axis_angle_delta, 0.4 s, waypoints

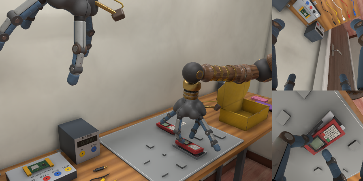R 544 -123 62, 0 2 -100, 32 95 2, 39, tips 0 -29 179, 146 0 158, 0 29 179, -146 0 157. L 705 408 502, 48 14 -87, -87 19 -45, 195, tips 0 110 179, 110 0 179, 0 -110 179, -110 0 179. Camera 229 787 606, 50 -80 -34, -85 -53 1

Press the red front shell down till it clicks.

right position: -2.4 1.1 0.0; rotation: 0.75 0.06 -0.66 5.1; gripper: 4.1; thumb: 0.0 -0.1 0.0; index: 0.0 0.0 0.0; middle: 0.0 0.1 0.0; ring: -0.1 0.0 0.0
left position: -0.1 0.0 0.0
